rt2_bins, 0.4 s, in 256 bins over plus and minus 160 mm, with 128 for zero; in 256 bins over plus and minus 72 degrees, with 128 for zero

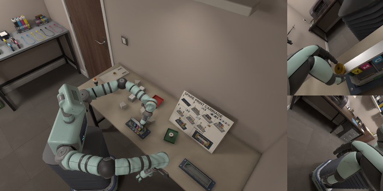R 522 -309 180, 0 1 -100, -96 -30 0, 63, tips 13 2 105, 18 77 106, 3 77 105. L 515 101 104, 0 1 -100, 55 84 1, 21, tips 13 -16 104, 13 -63 105, 5 -37 62. Base. Camera 520 -668 1314, 0 67 -74, 100 -2 -1

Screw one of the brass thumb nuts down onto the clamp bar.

0 128 128 128 128 128 128 56 128 128 128 128 128 128 128 128 128 129 128 126 128 129 203 187 128 128 128 128 128 128 128 128 128 128 128 128
